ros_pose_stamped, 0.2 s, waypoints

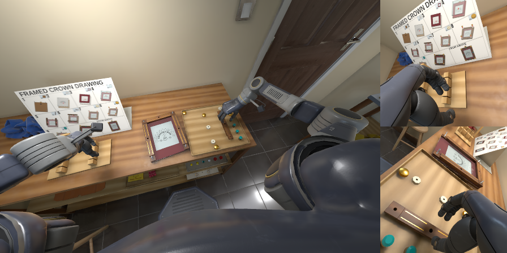R 476 -322 866, -1 0 -100, 2 100 0, 37, tips 15 21 125, 24 73 125, 6 73 126, -10 41 66, -21 39 60. L 373 310 1001, 0 0 -100, -87 -50 0, 35, tips 15 -22 124, 24 -71 125, 7 -72 125, -10 -40 66, -21 -39 60. Base. Head -13 57. Camera 101 -16 1466, 53 -12 -84, -22 -97 0
right_pose: {position: {x: 0.4757, y: -0.3224, z: 0.8661}, orientation: {x: -0.010, y: -1.000, z: 0.002, w: 0.003}}
right_gripper: {position: 0.0372}
right_thumb: {thumb_x: 0.0152, thumb_y: 0.0207, thumb_z: 0.1246}
right_index: {index_x: 0.0239, index_y: 0.0726, index_z: 0.1254}
right_middle: {middle_x: 0.0065, middle_y: 0.0731, middle_z: 0.1257}
right_ring: {ring_x: -0.0097, ring_y: 0.0406, ring_z: 0.0656}
right_little: {little_x: -0.0214, little_y: 0.0389, little_z: 0.0595}
left_pose: {position: {x: 0.3725, y: 0.3097, z: 1.0008}, orientation: {x: 0.866, y: -0.500, z: -0.001, w: 0.000}}
left_gripper: {position: 0.0348}
left_thumb: {thumb_x: 0.0146, thumb_y: -0.0216, thumb_z: 0.1240}
left_index: {index_x: 0.0236, index_y: -0.0712, index_z: 0.1249}
left_middle: {middle_x: 0.0066, middle_y: -0.0715, middle_z: 0.1253}
left_ring: {ring_x: -0.0097, ring_y: -0.0398, ring_z: 0.0660}
left_little: {little_x: -0.0214, little_y: -0.0395, little_z: 0.0595}
base: {forward: 0.0000, left: 0.0000, turn_left: 0.000}
head: {pan: -0.227, tilt: 1.000}

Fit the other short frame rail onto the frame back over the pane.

right_pose: {position: {x: 0.4768, y: -0.3225, z: 0.8560}, orientation: {x: -0.010, y: -1.000, z: 0.002, w: 0.003}}
right_gripper: {position: 0.0370}
right_thumb: {thumb_x: 0.0152, thumb_y: 0.0208, thumb_z: 0.1247}
right_middle: {middle_x: 0.0064, middle_y: 0.0732, middle_z: 0.1257}
right_ring: {ring_x: -0.0097, ring_y: 0.0406, ring_z: 0.0655}
right_little: {little_x: -0.0208, little_y: 0.0389, little_z: 0.0584}
left_pose: {position: {x: 0.3726, y: 0.3106, z: 1.0005}, orientation: {x: 0.869, y: -0.495, z: -0.002, w: 0.004}}
left_thumb: {thumb_x: 0.0147, thumb_y: -0.0215, thumb_z: 0.1240}
left_middle: {middle_x: 0.0065, middle_y: -0.0721, middle_z: 0.1252}
left_little: {little_x: -0.0211, little_y: -0.0395, little_z: 0.0590}
base: {forward: -0.0002, left: 0.0005, turn_left: 0.000}
head: {pan: -0.225, tilt: 0.999}
